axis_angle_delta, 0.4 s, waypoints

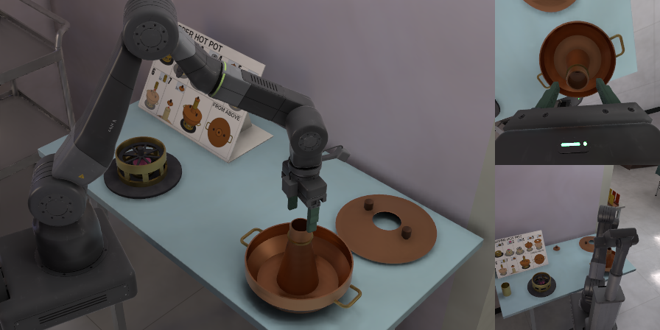R 525 -236 219, 0 0 -100, 0 -100 0, 72. Base. Camera -101 -1224 1262, 35 71 -61, 89 -45 0

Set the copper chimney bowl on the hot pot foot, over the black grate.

position: 0.0 0.0 -4.3; rotation: 0.40 0.92 -0.02 0.1
base: 0.0 0.0 0.0
